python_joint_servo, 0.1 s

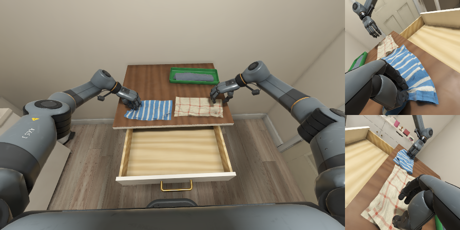R joints 49 50 -55 43 -60 71 83, 626 -273 872, 2 4 -100, 14 99 4, 36, tips 17 20 123, 26 73 124, 6 73 124, -15 73 121. L joints 62 35 -94 24 -28 70 66, 636 207 817, -1 -3 -100, 5 100 -3, 0, tips 18 -41 122, 24 -57 124, 6 -58 124, -13 -54 121. Torso joints 695. Base. Head -2 54. Camera 124 -2 1441, 59 -2 -81, -3 -100 0
right.servo_j([0.852, 0.874, -0.961, 0.758, -1.055, 1.236, 1.442])
right.gripper.move(0.036)
right.move_thumb(0.017, 0.020, 0.123)
right.move_index(0.026, 0.073, 0.124)
right.move_middle(0.006, 0.073, 0.124)
right.move_ring(-0.015, 0.073, 0.121)
left.servo_j([1.080, 0.609, -1.644, 0.416, -0.497, 1.227, 1.160])
left.gripper.move(0.000)
left.move_thumb(0.018, -0.041, 0.122)
left.move_index(0.024, -0.057, 0.124)
left.move_middle(0.006, -0.058, 0.124)
left.move_ring(-0.013, -0.054, 0.121)
torso.move(0.695)
base.move(0.000, 0.000, 0.000)
head.move(-0.029, 0.942)

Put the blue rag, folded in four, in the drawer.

right.servo_j([0.851, 0.876, -0.960, 0.762, -1.055, 1.235, 1.443])
left.servo_j([1.099, 0.668, -1.635, 0.516, -0.521, 1.196, 1.198])
left.move_thumb(0.019, -0.050, 0.118)
left.move_index(0.024, -0.050, 0.122)
left.move_middle(0.006, -0.055, 0.123)
head.move(-0.031, 0.943)
